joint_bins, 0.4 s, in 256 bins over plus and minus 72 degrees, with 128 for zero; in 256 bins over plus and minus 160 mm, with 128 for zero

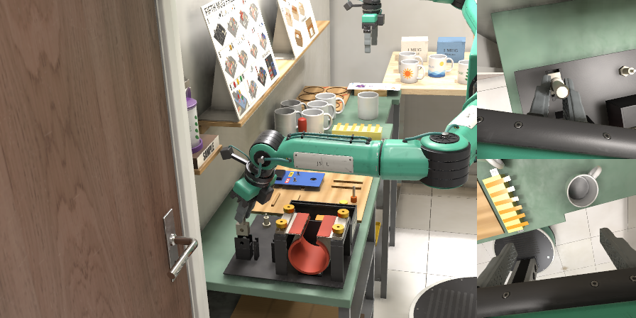R joints 136 64 -120 104 112 -98 37, 517 -396 307, 0 0 -100, 0 -100 0, 110. L joints 89 80 -89 79 97 -66 -18, 614 646 135, 40 -11 -91, -26 -97 0, 16. Torso joints 566. Base. Camera 69 1851 849, 38 -84 -39, -92 -38 -7

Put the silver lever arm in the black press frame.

128 128 128 128 128 128 128 255 128 128 128 128 128 128 128 2 128 128 128 128
